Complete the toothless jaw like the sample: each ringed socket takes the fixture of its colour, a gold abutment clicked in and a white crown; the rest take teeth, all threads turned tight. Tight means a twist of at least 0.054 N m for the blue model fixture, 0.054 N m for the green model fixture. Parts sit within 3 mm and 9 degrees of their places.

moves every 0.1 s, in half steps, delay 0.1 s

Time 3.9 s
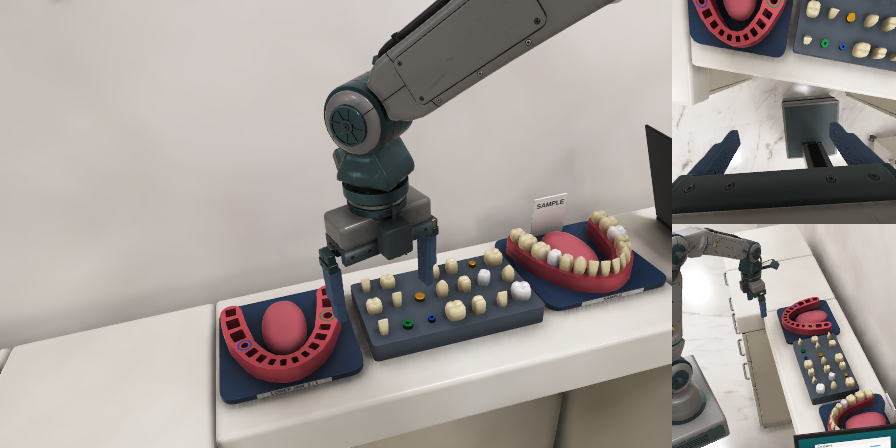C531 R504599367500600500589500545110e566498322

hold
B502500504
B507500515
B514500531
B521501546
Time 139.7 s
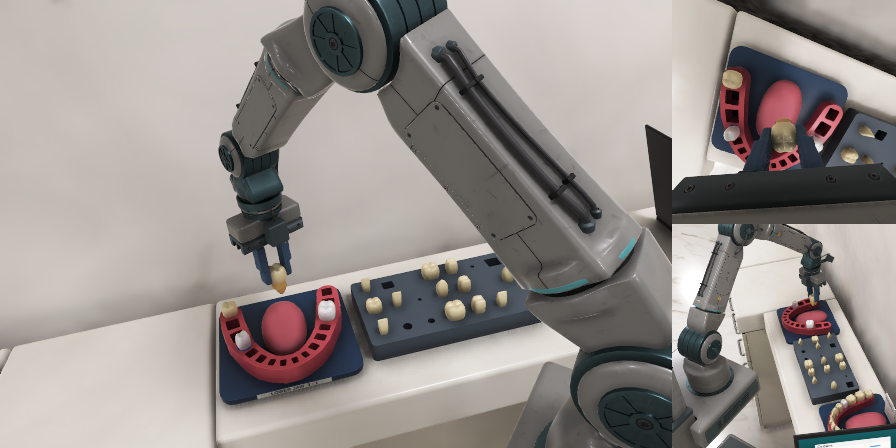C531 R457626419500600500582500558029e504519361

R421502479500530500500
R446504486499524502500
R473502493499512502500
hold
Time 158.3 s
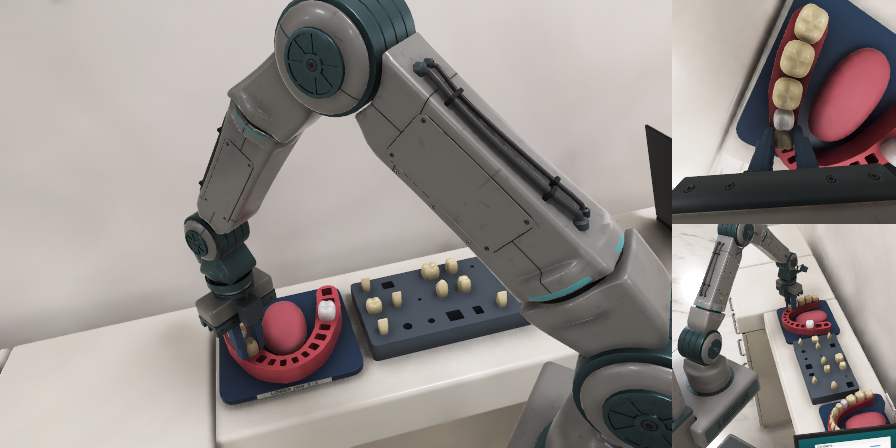C531 R449645395500600500571500571021e499522359

hold
R500502500500500500510
R500502500500500500507
hold
hold
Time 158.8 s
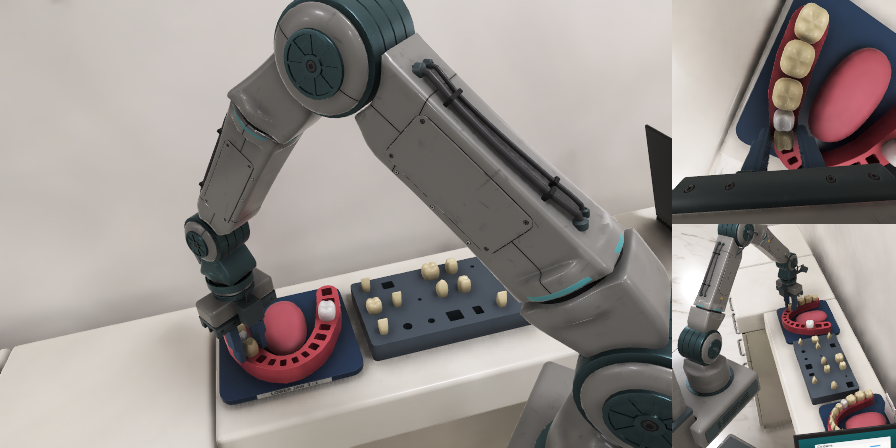C531 R449645395500600500571500571028e499523360

R500492500
R500480500
R500466500
R500454500
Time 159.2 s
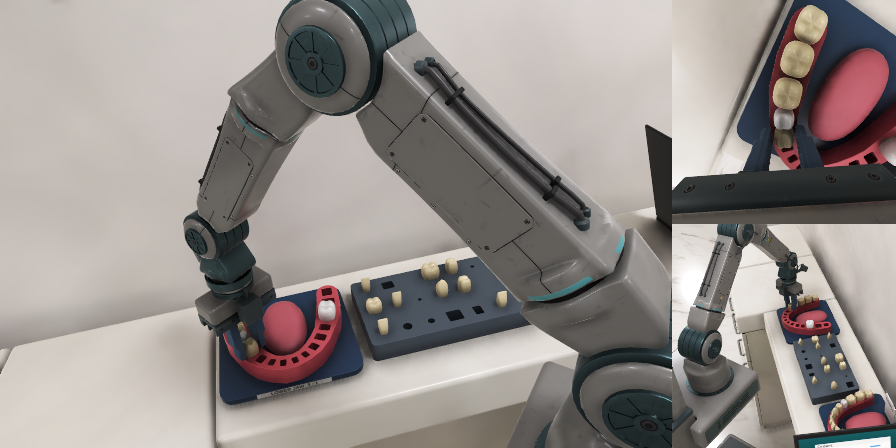C531 R449643395500600500571500571028e500522359

R517454505500496500500
R544462514500490500500
R574474524500484500505
R599488533500480500500
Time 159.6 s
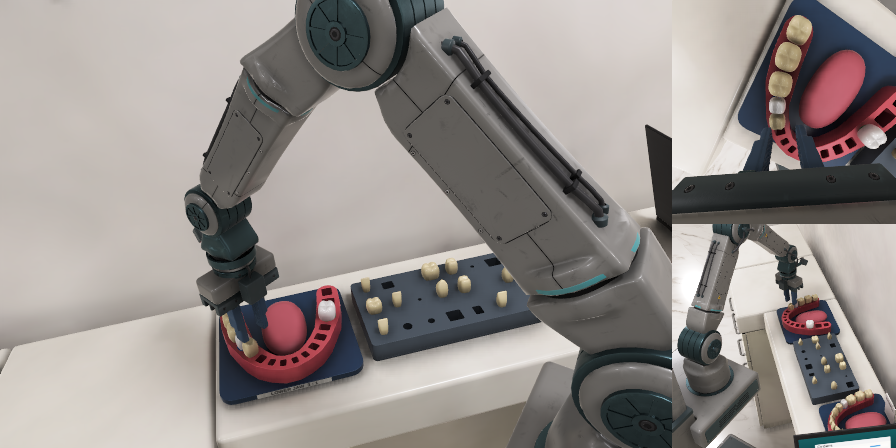C531 R453634397500600500568500573028e506516357

R614498537500476500500
R618500538500474500500
R619500536501472498500
R617500535501470498500
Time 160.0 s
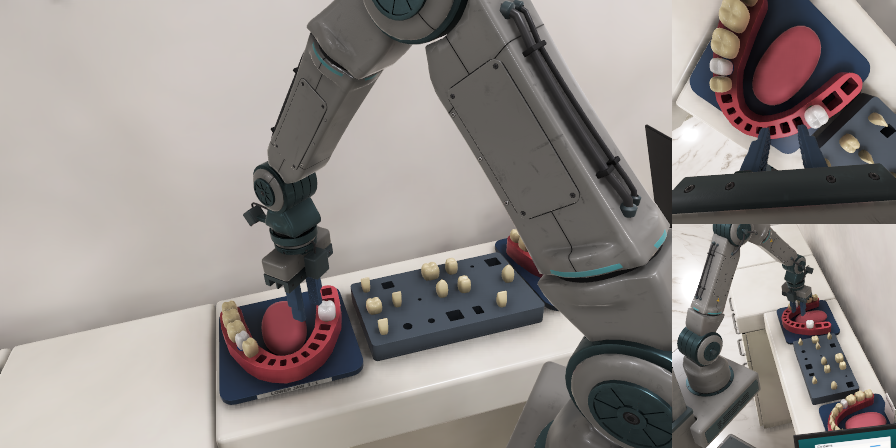C531 R477633404499600500554500584033e520509361

R617500535501470498500
R618500538500470500500
R618500538498468499500
R616500537501468498500
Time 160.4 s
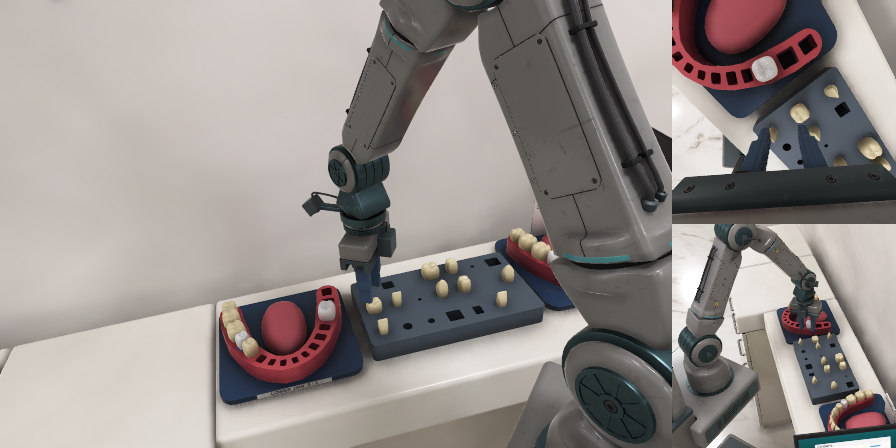C531 R503633412499600500534500594033e534506364

R617500535501468498500
R617500535501470498500
R618500538501470498500
R616500537500472500500
